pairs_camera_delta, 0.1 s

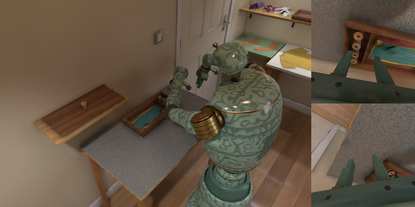R 308 -136 1693, -24 76 60, 5 63 -77, 39. L 114 -59 1592, -19 61 77, -67 49 -56, 48. Base. Camera 1106, -3 -78 -63

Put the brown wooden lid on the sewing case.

R: position x=+0 y=+0 z=+0 | L: position x=-20 y=-5 z=-38 rotation rx=-0.3 ry=+0.0 rz=+0.2 grip=+1 | base forward=+0 left=+0 turn_left=+0.0
